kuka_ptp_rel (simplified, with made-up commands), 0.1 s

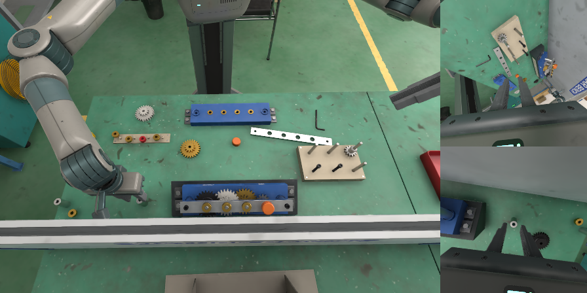R joints 86 39 -90 66 -92 86 -144, 741 -361 87, 0 0 -100, -16 -99 0, 37. L joints 73 53 -46 62 -67 107 -107, 654 414 262, -5 -70 -71, 85 -41 35, 25. Torso joints 734. Base. Camera 933 -126 736, -44 7 -90, 18 98 -1

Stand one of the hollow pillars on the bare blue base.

L: PTP_REL {A1 2.59, A2 -0.35, A3 -4.62, A4 2.56, A5 -2.78, A6 -0.71, A7 -5.10}
